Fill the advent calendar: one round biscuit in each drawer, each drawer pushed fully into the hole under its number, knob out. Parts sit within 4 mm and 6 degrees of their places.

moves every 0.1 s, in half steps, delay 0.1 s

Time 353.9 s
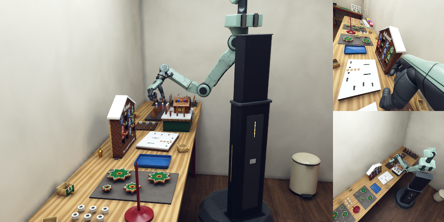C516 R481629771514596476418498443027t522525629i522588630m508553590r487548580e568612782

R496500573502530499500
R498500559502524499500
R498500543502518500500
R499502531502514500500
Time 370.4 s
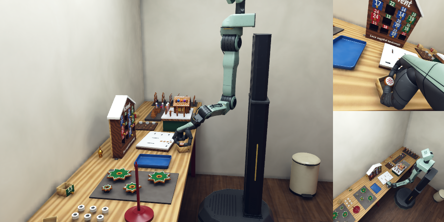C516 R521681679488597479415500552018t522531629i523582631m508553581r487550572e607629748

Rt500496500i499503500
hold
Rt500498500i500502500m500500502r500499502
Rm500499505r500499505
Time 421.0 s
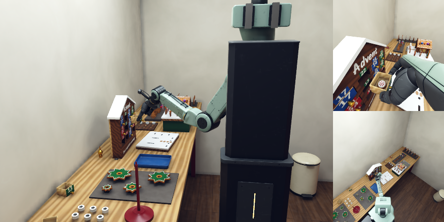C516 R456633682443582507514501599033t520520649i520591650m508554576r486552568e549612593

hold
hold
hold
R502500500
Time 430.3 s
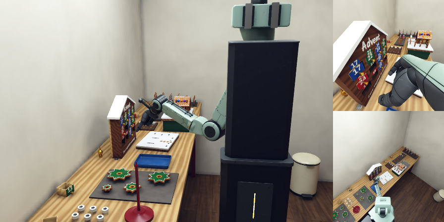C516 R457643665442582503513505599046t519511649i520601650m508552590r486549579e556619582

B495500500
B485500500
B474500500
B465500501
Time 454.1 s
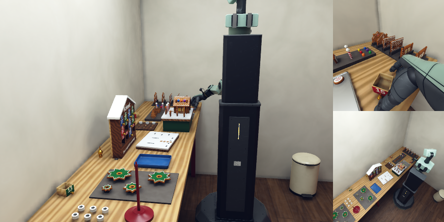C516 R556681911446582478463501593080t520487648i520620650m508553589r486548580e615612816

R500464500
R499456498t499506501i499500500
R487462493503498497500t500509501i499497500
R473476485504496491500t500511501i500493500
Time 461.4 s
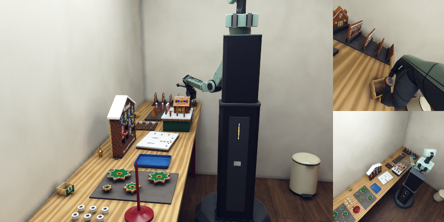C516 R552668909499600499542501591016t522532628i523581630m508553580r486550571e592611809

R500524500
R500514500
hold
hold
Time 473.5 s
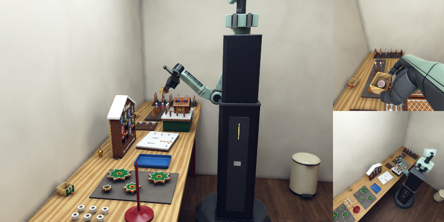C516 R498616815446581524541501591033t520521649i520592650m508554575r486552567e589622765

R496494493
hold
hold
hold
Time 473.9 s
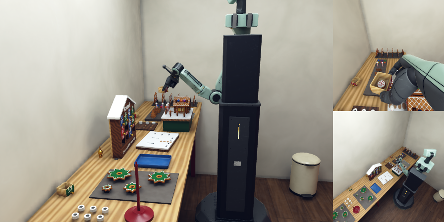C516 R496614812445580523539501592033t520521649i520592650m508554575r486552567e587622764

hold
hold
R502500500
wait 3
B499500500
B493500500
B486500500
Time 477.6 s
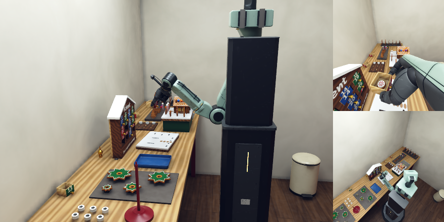C516 R480614700445580522538501592033t520521649i520592650m508554575r486552567e571622652

hold
hold
R497506497500498500500
R494514490
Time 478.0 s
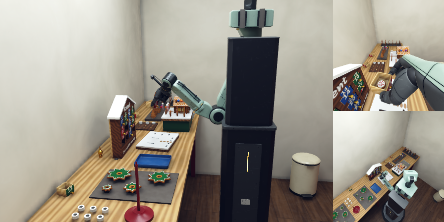C516 R480614700445580522538501592033t520521649i520592650m508554575r486552567e571622652

R488524481500496500500
R484534473500492500500
R478548466500490500500
R472560456500488500500
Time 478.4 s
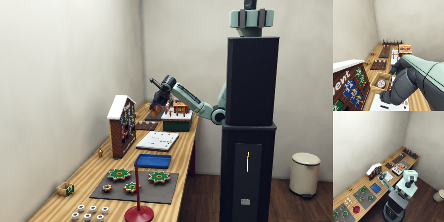C516 R477620696444581520535500594033t520521649i520592650m508554575r486552567e574623651

R467570449500486500500
R466576446500484500500
R466578444500484500500
R464578444500484502500
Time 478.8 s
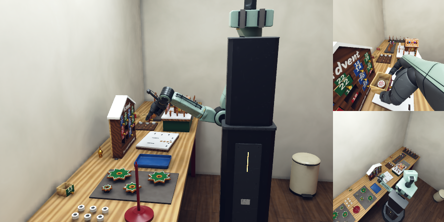C516 R470635685443581515525500597033t520521649i520592650m508554575r486552567e578624649

R467578442500482502500
R468576445498482500500
R471568450498486500500
R472558456500488502500
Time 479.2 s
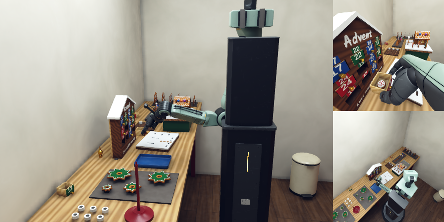C516 R462653672441581507513500599033t520521649i520592650m508554575r486552567e579625646

R473542469500490502500
R474528479498492500500
R469514492
R466504504
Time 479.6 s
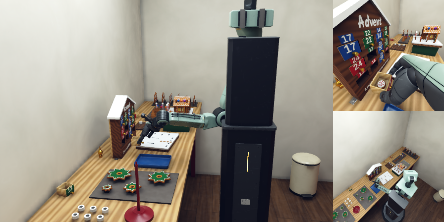C516 R456663664441581503505500600033t520521649i520592650m508554575r486552567e576624645

R469498507
R481498503
hold
R500498500
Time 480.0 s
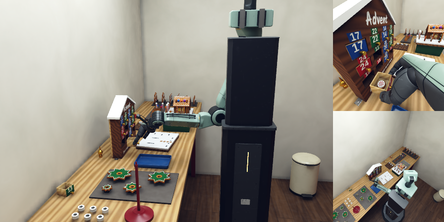C516 R449664665441581502505501600033t520521649i520592650m508554575r486552567e570621644

hold
hold
R491504504501498506500
R482508508500498510500
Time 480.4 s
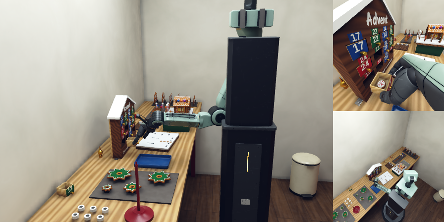C516 R449663665441581502505501600033t520521649i520592650m508554575r486552567e570621644

R484510506501498515500
R489508503500500516500
R493506502500500510500
R493502502501500504500
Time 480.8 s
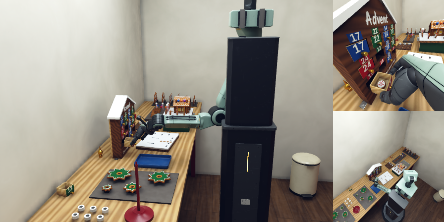C516 R445665666433574502504501600033t520521649i520592650m508554575r486552567e571622645

R493502502
R495504503
R495502505500500498500
R491498504499500496500
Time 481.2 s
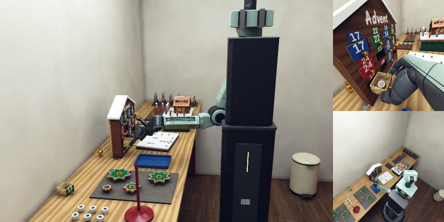C516 R444666667432573502504501600033t520521649i520592650m508554575r486552567e570621645

R487494503498502489500
R482492500499506485500
R476492498499510487500
R474494496498514491500
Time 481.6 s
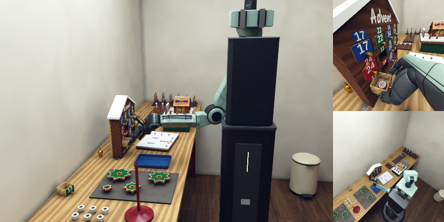C516 R441665667437578503506501600033t519520649i520591650m508554575r486552567e564619645

R474496496499514496500
R478496499500510498500
R488498499
R498498500500502500500
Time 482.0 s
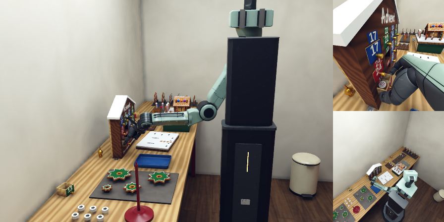C516 R435664667441580508515501599033t519520649i520592650m508554575r486552567e553612642

R500498500
hold
Rt502515498i501486498
Rt500505500i500495500
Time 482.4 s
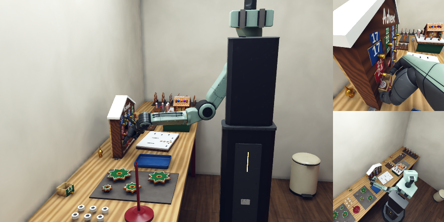C516 R435664667441580509516501599033t519520649i520592650m508554575r486552567e552612642

Rt500499500i500501500
hold
Rt500499500
Ri500501500
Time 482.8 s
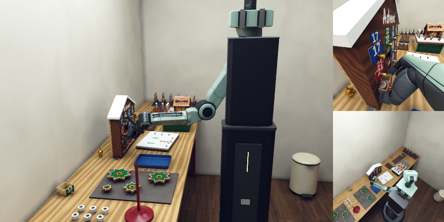C516 R435664667441580509516501599036t519518649i519593650m508554575r486552567e552612642

Rt500497500i500503500
Rt500495500i500506500m500499504r500498504
Rt500496500i500504500m500499507r500497507
Rm500500507r500497508
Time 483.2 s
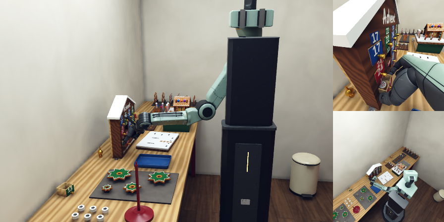C516 R435664667441580509516501599040t519516649i519596650m508554576r486552568e552612642

R502500499m499500507r500499507
R511500498m499500507r500499505
R521498497498498500500m500499506r500500504
R529494493492492498500
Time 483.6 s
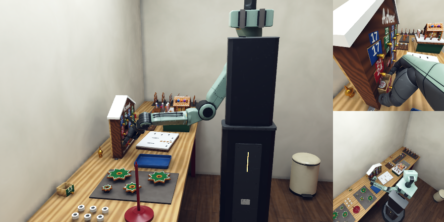C516 R436664667441580509516501599043t520513649i519598650m508553586r487549577e553613642

R530492487486486497500t500501500
R518492478490490498500
R501496471
R486500472
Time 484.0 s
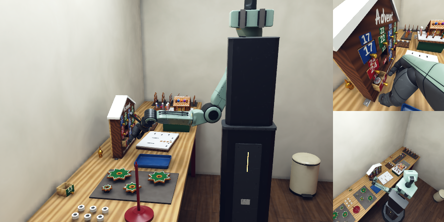C516 R442663663442581499509507599043t519514649i519598650m508552589r487549579e561617643

R479502476
R478500488
R478498499
R479498503
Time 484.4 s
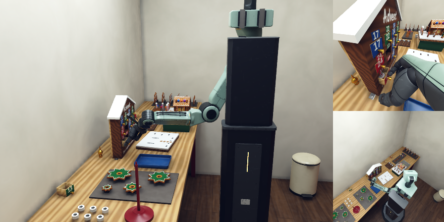C516 R437663658442582499509507599042t520514649i519598650m508552589r487549579e557614641

R479498503
R481500502
R485500501
hold
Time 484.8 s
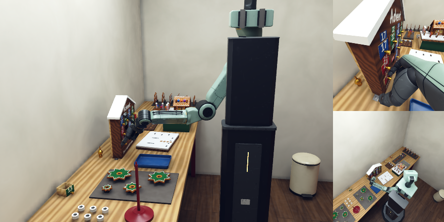C516 R433663659442582499509507599042t520514649i519598650m508552589r486549579e552611641

hold
hold
Ri502500500
R504500499
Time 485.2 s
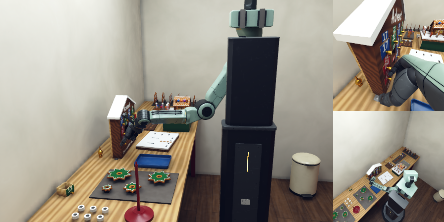C516 R432663659442582499509508599042t520514649i518598650m508552589r486549579e551611641

R515500498
R530500495
R543500494
R553494503499496498500t500497500i499503500
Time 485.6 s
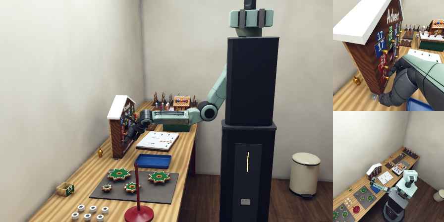C516 R437663658442582499509508599042t520514649i520598650m508552589r486549579e555613641

R557488518499490494500
R563480536501482488500
R572472553500476482500
R578468560501474480500
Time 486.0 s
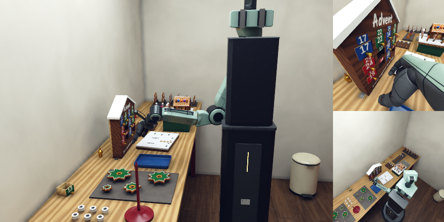C516 R451659663448585493499507600046t519511649i519601650m508552589r487549579e567620645

R580466561503474480500
R580466561505474479500
R578468560505474479500
R578468558505474481500
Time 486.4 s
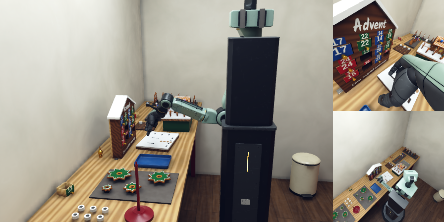C516 R470652677465592486480507598046t519511649i519601650m508552589r486549580e580625650

R580468559507474481500
R580468559509474480500
R581468557509474480500
R575470554509476482500
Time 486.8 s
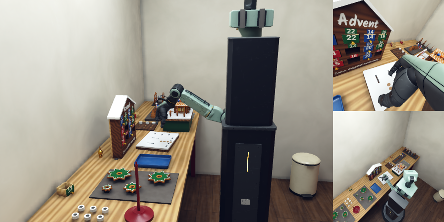C516 R488645690481597486461506592046t519511649i519601650m508552589r486549580e589627654

R567474547510478484500
R553480538507484487500
R535488525504490491500
R518494513503494495500
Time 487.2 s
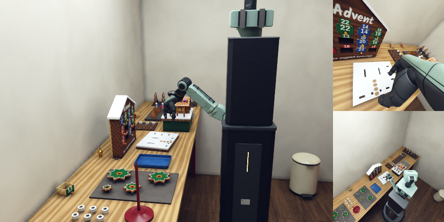C516 R503640699493599489448505585046t519511649i519601650m508552589r486549580e593628655

hold
R500500500
hold
hold
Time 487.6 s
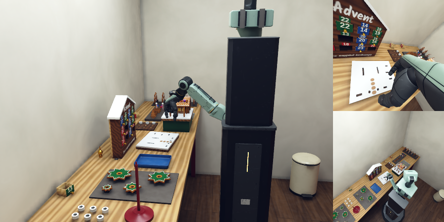C516 R504639700495599491447505585046t519511649i519601650m508552589r487549580e594628655

B497500500
B489500499
B478500498
B468500498
B459500497
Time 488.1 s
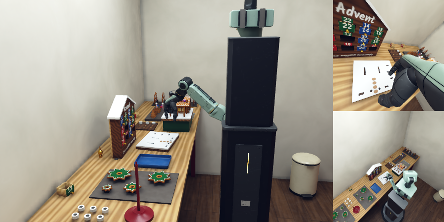C516 R504639697495599490447506585046t519511649i519601650m508552589r486549580e593628651

B451500496
B447500495
B445500495
B446500496
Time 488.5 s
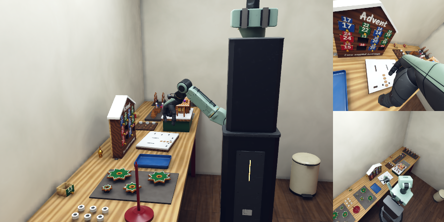C516 R501639676495599491448505585046t519511649i519601650m508552589r487549580e590628630

B448500496
B454500496
B462500497
B471500498
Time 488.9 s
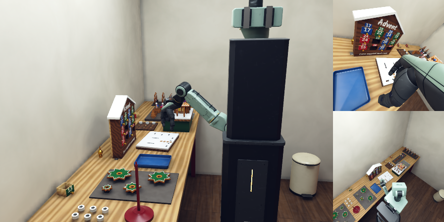C516 R498639654495599491449505586046t519511649i519601650m508552589r486549580e587628607

B482500498
B493500500
B499500504
B501500510
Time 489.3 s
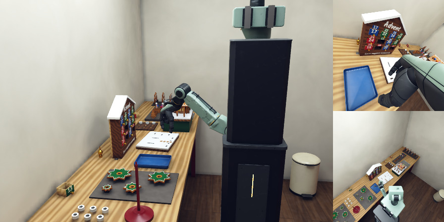C516 R497639646495599491450505586046t519511649i519601650m508552589r487549580e586628599

B500500517
B500500524
B500500531
B500500536
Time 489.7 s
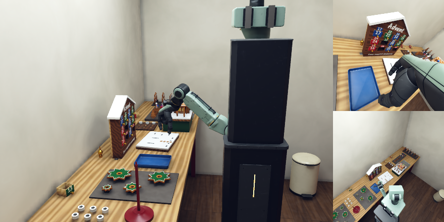C516 R494639642495599490446505584046t519511649i519601650m508552589r487549580e585628598

R500500500 B500500541
B500500546
B500500551
B500500555
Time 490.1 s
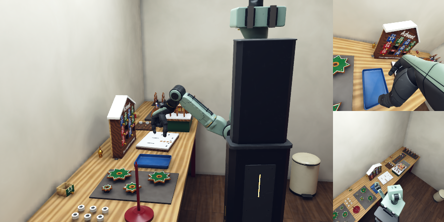C516 R486639628496599490435505576046t519511649i519601650m508552589r486549580e581628597

B500500559
R500500500 B500500562
B500500564
B500500565
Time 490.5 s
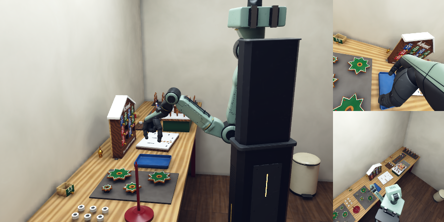C516 R478639607498599489423505563046t519511649i519601650m508552589r487549580e577628593

B500500566
B500500567
B500500566
B500500565
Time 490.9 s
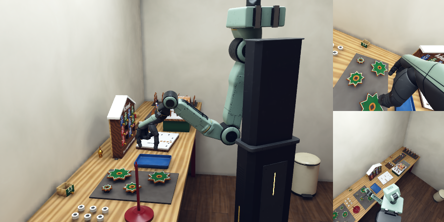C516 R473639582500599489411505546046t519511649i519601650m508552589r487549580e574628589

B500500563
B500500560
B500500557
B500500553
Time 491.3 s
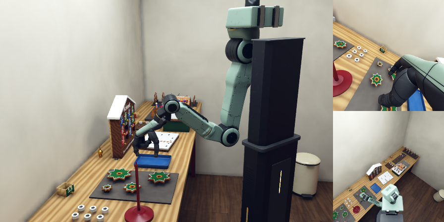C516 R474639557503599490404505528046t519511649i519601650m508552589r487549580e571628584

B500500549
B500500544
B500500539
B500500533
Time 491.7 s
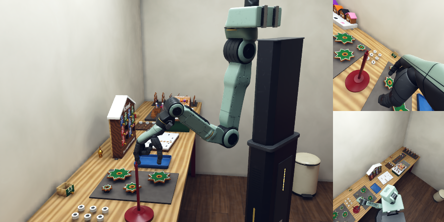C516 R478639538504599490401505512046t519511649i519601650m508552589r486549580e569628580

R500500502 B500500527
B500500521
B500500514
R500500502 B500500507
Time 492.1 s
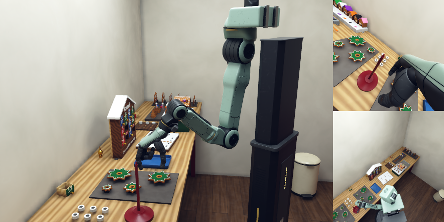C516 R482639528505599491400505504046t519511649i519601650m508552589r487549580e569628578

hold
hold
hold
R500504500
R500514500e500514500
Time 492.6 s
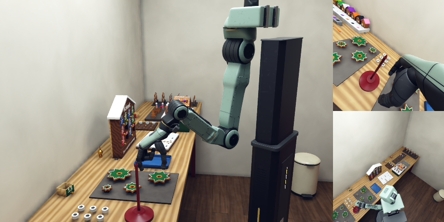C516 R482639527505599491400505502046t519511649i519601650m508552589r487549580e569628577

R500526500e498530500
R500538500e500540500
R500548500e503542503
R500552500e505542503
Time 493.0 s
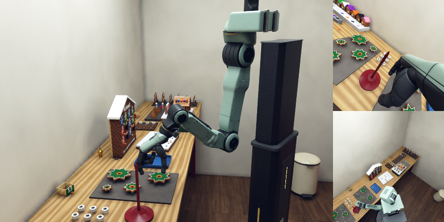C516 R482645527505599491400505502046t519511649i519601650m508552589r487549580e569633577

R500544500e502540500
R500538500e500540500
R500538500e498540500
R500540500e500540500
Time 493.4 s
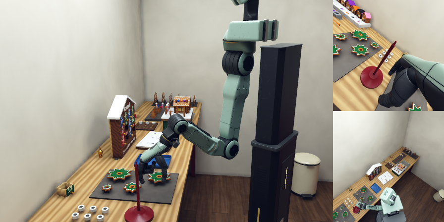C516 R482656527505599491400505502046t519511649i519601650m508552589r486549580e570642578

R500538500e498540500
R500540500e500540500
R500538500e500540500
R500534500e499540498
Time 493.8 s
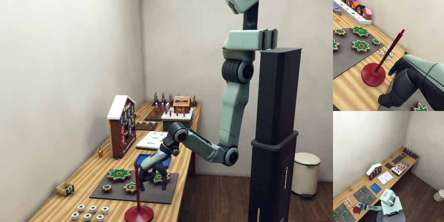C516 R482665527505599490400505502046t519511649i519601650m508552589r487549580e570652578

R500524500e493538494
R500512500e495522497
hold
hold
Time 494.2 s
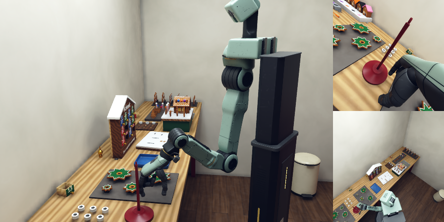C516 R482670527505599490400505502046t519511649i519601650m508552589r487549580e569659577

hold
hold
R494490501502498500500
R487474503504496501500
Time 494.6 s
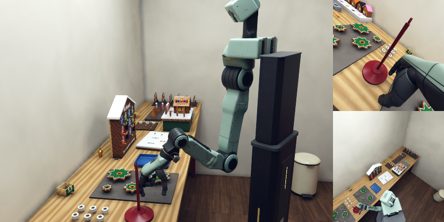C516 R482670527505599491400505502046t519511649i519601650m508552589r486549580e569659577

R476456506506492499500
R463440509508488500500
R449428514514482501500
R438424518518478502500
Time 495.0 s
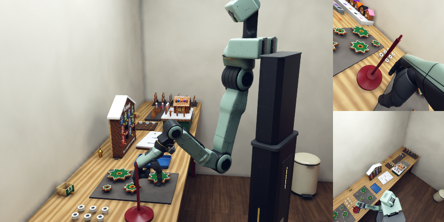C516 R475659529505600497400505495046t519511649i519601650m508552589r486549580e560657572

R427430519518476502500
R421440520519474505500
R418458523521472507500
R416474525521472507500
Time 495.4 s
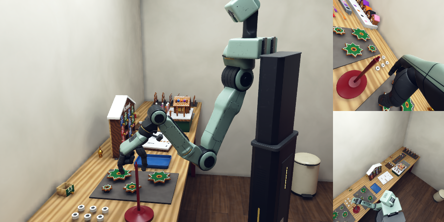C516 R458644534501599512403504476046t519511649i519601650m508552589r486549580e540649565

R416488525522472510500
R416498525522470512500
R416502525519470513500
R416502525517472514500
